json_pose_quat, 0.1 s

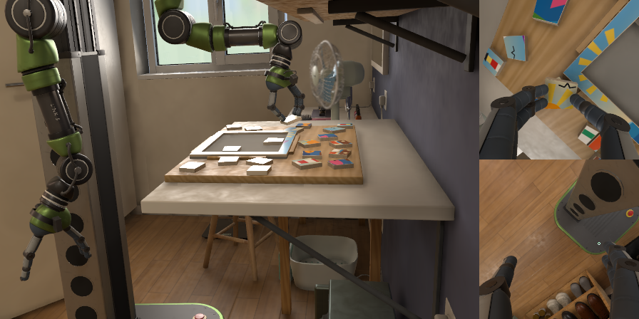R -104 -266 677, -8 11 -99, 67 74 3, 126, tips 0 -75 146, 12 74 147, -12 74 147. L 475 178 939, 23 12 -97, -86 -45 -26, 33, tips 0 25 145, 12 -24 147, -12 -25 147. Base. Camera 422 -1253 1166, -7 97 -25, 100 6 -5
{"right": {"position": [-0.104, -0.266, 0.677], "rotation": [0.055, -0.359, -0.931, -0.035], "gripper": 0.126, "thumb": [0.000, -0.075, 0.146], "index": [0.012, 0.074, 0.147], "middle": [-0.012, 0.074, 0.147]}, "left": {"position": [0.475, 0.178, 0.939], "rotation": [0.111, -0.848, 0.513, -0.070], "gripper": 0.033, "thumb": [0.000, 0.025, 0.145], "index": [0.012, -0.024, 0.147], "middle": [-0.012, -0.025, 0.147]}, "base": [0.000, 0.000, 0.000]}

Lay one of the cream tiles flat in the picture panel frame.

{"right": {"rotation": [0.054, -0.359, -0.931, -0.036]}, "left": {"position": [0.456, 0.165, 0.941], "rotation": [0.104, -0.700, 0.699, -0.103], "gripper": 0.018, "thumb": [0.000, 0.011, 0.141], "index": [0.012, -0.013, 0.144], "middle": [-0.012, -0.014, 0.144]}}
